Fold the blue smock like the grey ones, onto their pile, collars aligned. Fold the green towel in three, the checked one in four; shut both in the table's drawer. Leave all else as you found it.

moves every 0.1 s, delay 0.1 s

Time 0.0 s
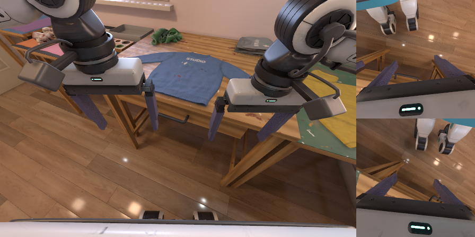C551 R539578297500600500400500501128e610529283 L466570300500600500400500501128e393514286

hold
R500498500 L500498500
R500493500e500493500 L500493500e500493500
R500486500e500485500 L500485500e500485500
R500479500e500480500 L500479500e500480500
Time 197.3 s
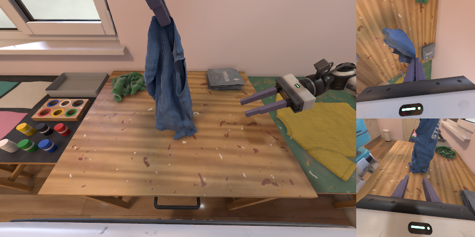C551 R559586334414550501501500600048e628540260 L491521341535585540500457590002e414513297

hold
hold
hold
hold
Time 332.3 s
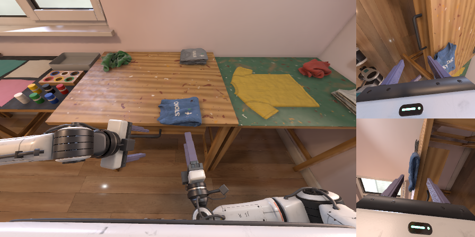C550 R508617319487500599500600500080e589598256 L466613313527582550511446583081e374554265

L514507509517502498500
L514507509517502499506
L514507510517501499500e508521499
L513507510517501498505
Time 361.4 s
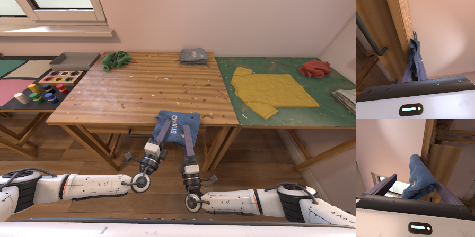C551 R506620332488473596496596526128e579600260 L488617340532500595500400500010e398589264

R500490510503500500500
R502490506502500500476
R503491503500500500500
R503493502497500500473
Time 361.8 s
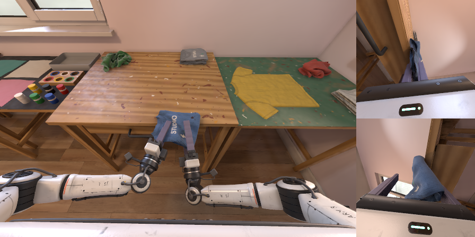C550 R506616336487469594496595530107e579599263 L488617340532500595500400500010e398589264

R503495502495500500500
R503498502494500499486
R503499503493500499500
R503499503493500499486
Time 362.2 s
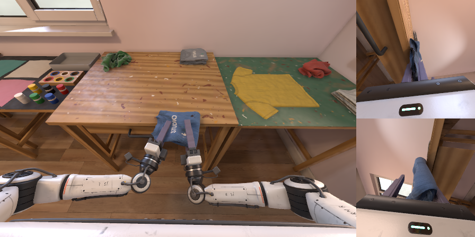C551 R507614336487477597497597522077e583597263 L488617340532500595500400500010e398589264

R503499502494500499500
R502501501495500499487
R502502501495500499500
R502503501495500499486
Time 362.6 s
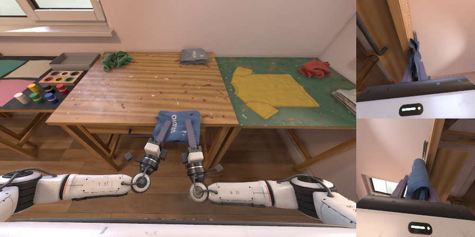C551 R508614337487486598498599513050e586595263 L488617340532500595500400500010e398589264

R502504500495500500500
R501504500495500500490
R502504500495500499490
R502504501496500499490
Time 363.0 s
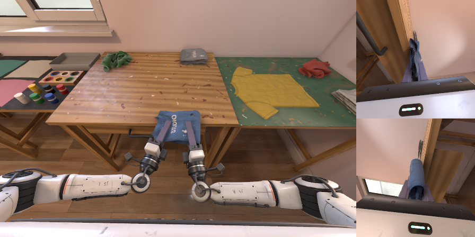C551 R509616337487494599499600506026e588595263 L488617340532500595500400500010e398589264

R502504500496500500490
R501503500496500500490 L500500500
hold
R501500500500500500494
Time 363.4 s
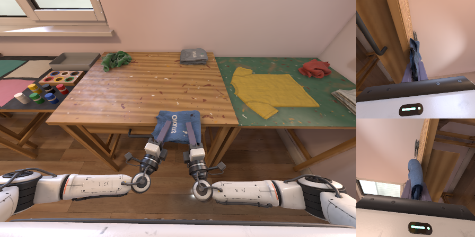C550 R509617338486500599499600500018e590594263 L488617340532500595500400500010e398589264

hold
hold
hold
hold
hold
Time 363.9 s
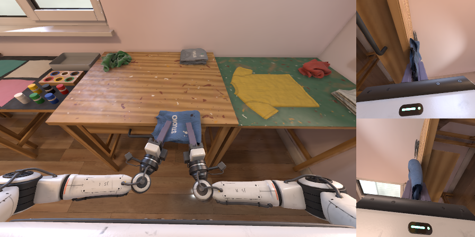C551 R510617338486500599499600500015e590594263 L488617340532500595500400500010e399589264

hold
R500500500
R500500500500500499490
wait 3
R500500500500500500494
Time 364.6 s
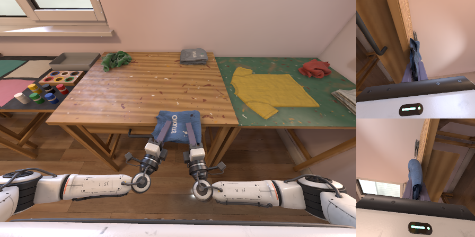C551 R510617338486500599500600500013e590594263 L488617340532500595500400500010e399589264

R500500500500500500494
R500500500500500500494
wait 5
R501496500 L500496500
R501492501e502497504 L500492501
R501488502501501500500e502496506 L500488502501500500500
R501485503 L500485503502500500500
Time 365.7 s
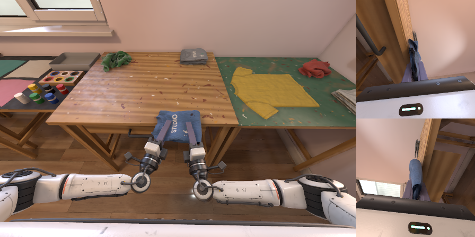C550 R510615338486500599500600500013e590593264 L489615340532500595500400500010e398588265

R501481504502500500500 L500480504
R502478506 L501477505502500500500e497492507
R503476509502500500500 L503476509e499491510
R505475513 L504475514
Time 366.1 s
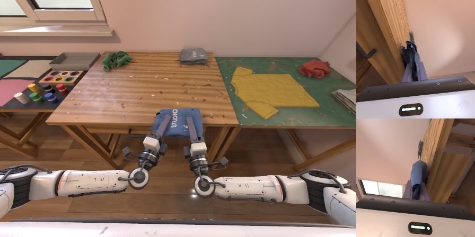C550 R510607340487498599500600502013e592591266 L489607342532498595500400497010e397586267

R506475517 L506475516501500500500
R507476518501500500500 L507476518
R508478519502500500500 L508477519502500499500
R509479520 L508479520
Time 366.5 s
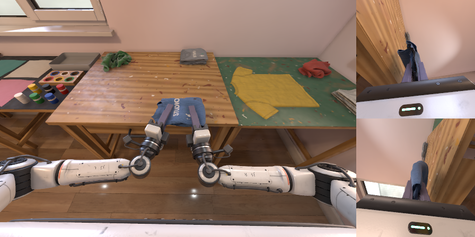C551 R512597346487497599500600503013e595587269 L491597349532497595500400496010e398583271

R510482522e508485510 L509482522
R511486523 L510486523
R512490524 L511489524e513492516
R514491526 L513491525
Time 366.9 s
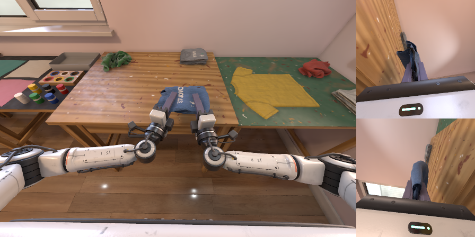C551 R516589356487495599499600505013e598581273 L495589359531495595500400495010e402580277

R514492526 L513493525
R514494526500499499500 L512494525500499500500
R513494524 L512494524
R512495522 L511494521
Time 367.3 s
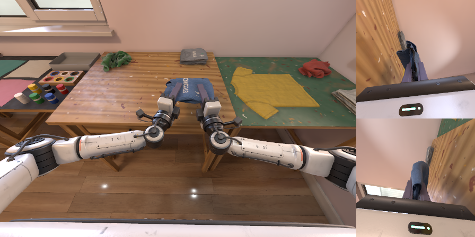C551 R523585369486495599500600505013e602575275 L502585371531495595500400495010e411578284

R510495518 L509496517
R508496514e503492504 L507497514
R506497511 L505497511
R504498508 L503498508
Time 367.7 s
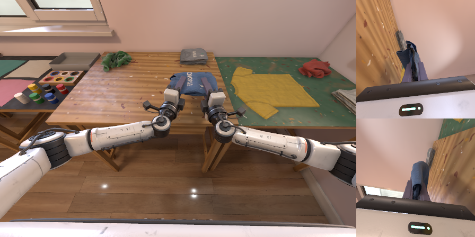C551 R526583375486495599500600505013e602573276 L505583378531495595500400495010e415577287

hold
R501499501 L500500501
hold
hold
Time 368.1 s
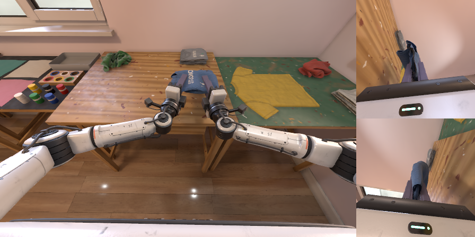C551 R527583378486496599500600504013e603572277 L506583380531495595500400495010e417576288

hold
hold
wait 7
B503500500
B513500498
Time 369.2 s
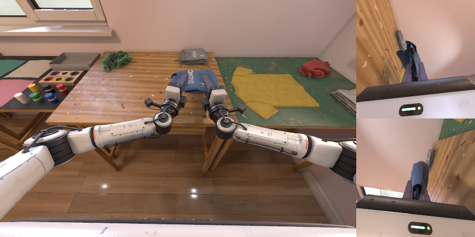C550 R527583378486495599500600505013e603572277 L506583380531495595500400495010e417576288

B526500496
B539500493
B550500492
B557499491
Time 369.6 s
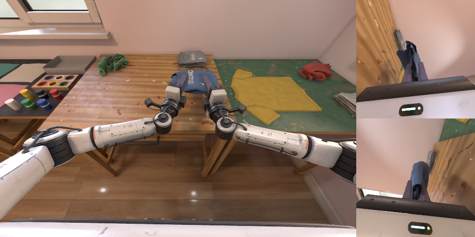C550 R527583378486496599500600505013e602572274 L506583380531495595500400495010e416576285

B561499490
B562499489
B559500490
B553500491
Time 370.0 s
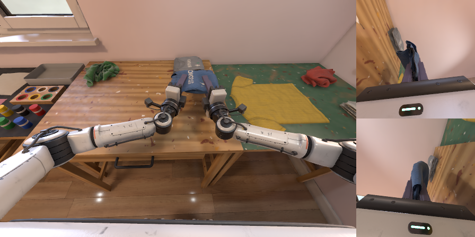C551 R527583378486496599500600504013e602572274 L506583380531495595500400495010e416576284

B544500493
B533500494
B520500496
hold
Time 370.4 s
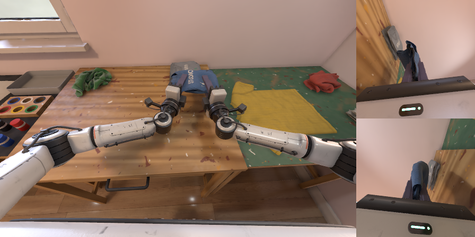C551 R527583378486496599500600504013e602572275 L506583380531495595500400495010e416576286

B501500500
hold
B502500500
B504500500
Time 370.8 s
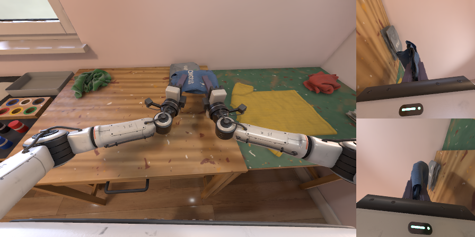C550 R527583378486496599500600504013e603572277 L506583380531495595500400495010e417576288

B505500499
B506500499
B506500499
B507500499
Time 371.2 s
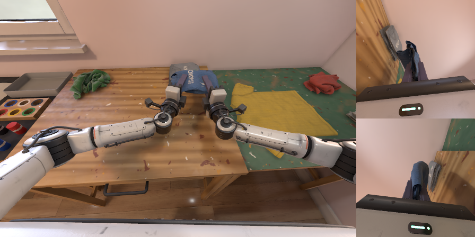C551 R527583378486496599500600504013e603572277 L506583380531495595500400495010e417576288

B507500499
B508500499
B509500498
B509500498
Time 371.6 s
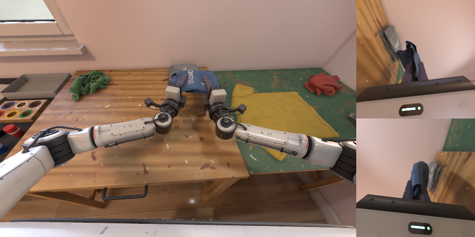C550 R527583378486496599500600505013e603572277 L506583380531495595500400495010e417576288

B509500498
B510500499
B511500499
B511500498
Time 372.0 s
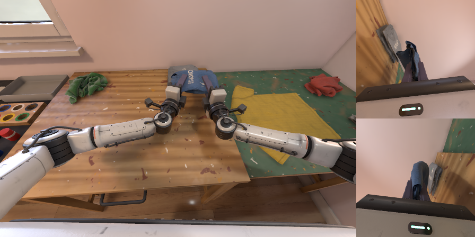C550 R527583378486496599500600505013e603572276 L506583380531495595500400495010e417576287

B510500498
B510499498
B511499498
B511500498
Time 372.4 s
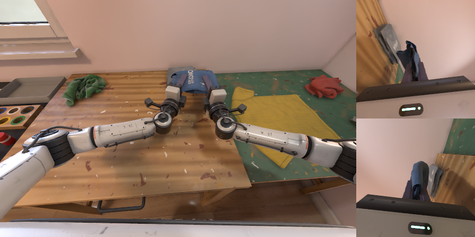C550 R528583378486496599500600505013e602572276 L506583380531495595500400495010e416576287

B510501498
B510500499
B510500499
B509500498
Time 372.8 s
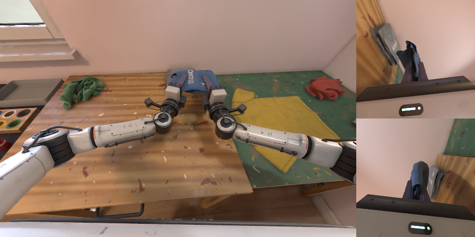C550 R528583378486496599500600505013e603572276 L506583380531495595500400495010e417576287

B509500498
B508500499
B508500499
B507500499
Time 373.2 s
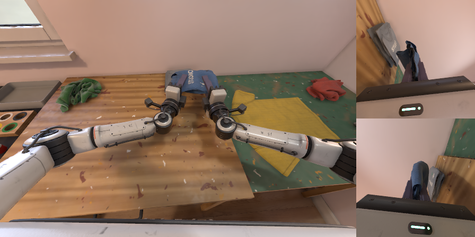C551 R527583378486496599500600504013e602572276 L506583380531495595500400495010e416576287

B506500499
B505500499
B505500499
B504500499
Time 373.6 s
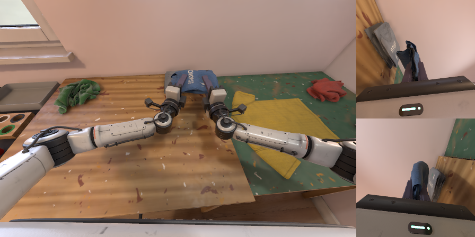C550 R527583378486496599500600505013e603572277 L506583380531495595500400495010e417576288

B503500500
hold
B501500500
hold
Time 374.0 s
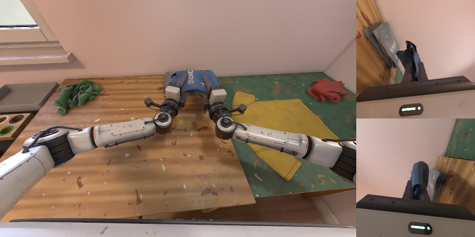C551 R527583378486496599500600505013e603572277 L506583380531495595500400495010e417576288

hold
hold
hold
R500500500 L500500500
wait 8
R500500500 L500500500
hold
hold
hold
hold
hold
hold
Re498511493
Re496522486
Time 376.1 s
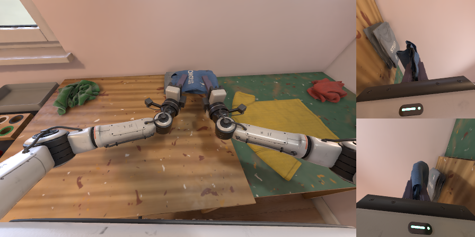C551 R527583378486496599500600504013e602572277 L506583380531495595500400495010e417576288

Re494526483
Re492525482
R499499500e489525482
Re487525482
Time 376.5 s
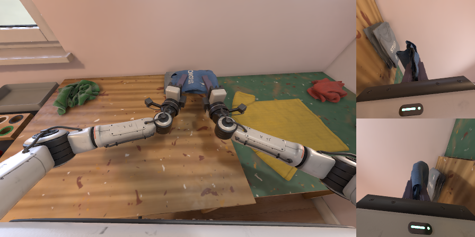C551 R527583378486496599500600504013e600582270 L506583380531495595500400495010e417576288

Re486525482
Re484524481
Re481523481
Re479521482
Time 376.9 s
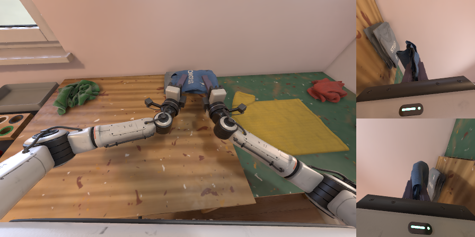C551 R527583378486496599500600504013e592595260 L506583380531495595500400495010e417576288

Re478520482
R500500501e480515486 L499500501
R498500504500500500500e488507496 L498500504499499500500
R497499508499499500500e495500505 L497500507
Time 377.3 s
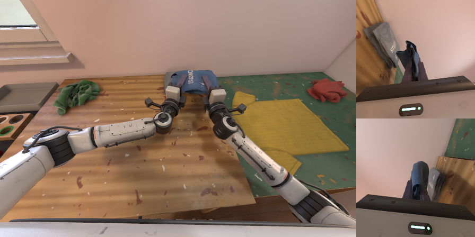C551 R527583378486496599500600504013e585600255 L506583380531495595500400495010e417576288

R495499512498498500500e498496511 L495500511499499500500
R493500515498498500500e498493515 L493499514498498500500
R492500519498498500500 L492499518497498500500
R491499523497497500500 L491500520497497500500
